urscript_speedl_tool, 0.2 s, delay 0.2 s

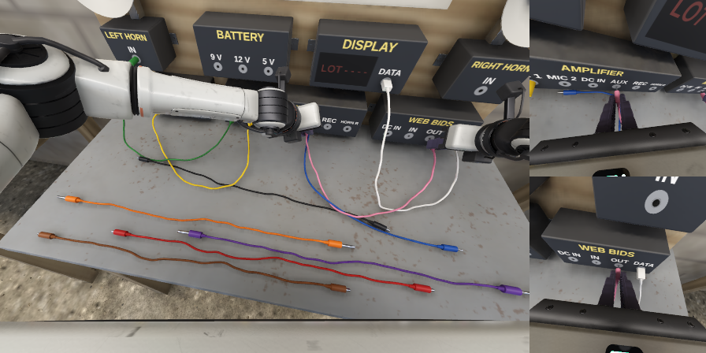R 459 418 414, 12 74 66, 98 0 -18, 11. L 117 419 469, 42 70 57, 90 -41 -16, 11. Base. Head 0 54. Camera 480, 0 80 59, 100 0 0

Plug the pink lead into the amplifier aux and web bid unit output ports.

speedl(in_tool([0.012, 0.002, 0.008, 0.00, 0.00, 0.00]), a=5) # right
rq_move(255) # right
speedl(in_tool([0.008, -0.003, 0.009, -0.03, 0.03, -0.01]), a=5) # left
rq_move(255) # left
set_base([0.000, 0.000, 0.00])
set_head([0.00, 0.00])
